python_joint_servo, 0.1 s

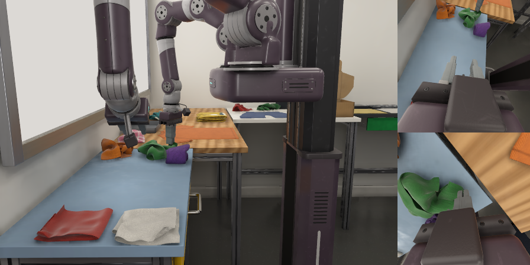R joints 33 49 31 108 -6 -11 4, 306 -344 841, 5 -1 -100, -53 -85 -2, 2. L joints 27 55 6 120 -114 -56 0, 353 145 984, 3 -83 -55, -100 -4 0, 35. Torso joints 815. Base. Camera 183 993 1136, 0 -98 -19, -100 0 -1
right.servo_j([0.579, 0.848, 0.541, 1.891, -0.103, -0.191, 0.077])
right.gripper.move(0.002)
left.servo_j([0.463, 0.953, 0.099, 2.096, -1.990, -0.984, -0.008])
left.gripper.move(0.035)
torso.move(0.815)
base.move(0.000, 0.000, 0.000)

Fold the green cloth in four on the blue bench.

right.servo_j([0.557, 0.802, 0.552, 1.917, -0.025, -0.189, -0.005])
right.gripper.move(0.003)
